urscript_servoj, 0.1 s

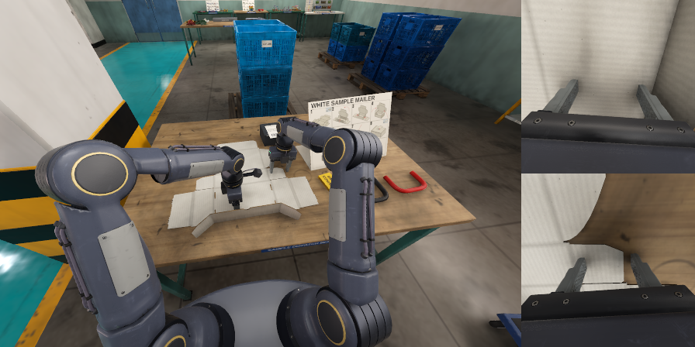R joints -8 50 -5 63 -13 70 7, 599 -172 16, -2 7 -100, 5 -100 -7, 66. L joints -22 39 7 96 -27 58 -43, 448 31 15, 0 0 -100, -100 -3 0, 88. Torso joints 378. Base. Camera 51 -11 592, 68 -9 -73, -13 -99 0
servoj([-0.1350, 0.8655, -0.0810, 1.1054, -0.2298, 1.2247, 0.1171]) # right
rq_move(102) # right
servoj([-0.3831, 0.6819, 0.1272, 1.6723, -0.4645, 1.0139, -0.7585]) # left
rq_move(52) # left
set_torso([0.378])
set_base([0.000, 0.000, 0.0000])

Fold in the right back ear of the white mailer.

servoj([-0.1470, 0.8766, -0.0783, 1.1009, -0.2262, 1.2257, 0.1312]) # right
servoj([-0.3830, 0.6977, 0.1173, 1.6900, -0.4784, 0.9796, -0.7467]) # left
set_torso([0.377])
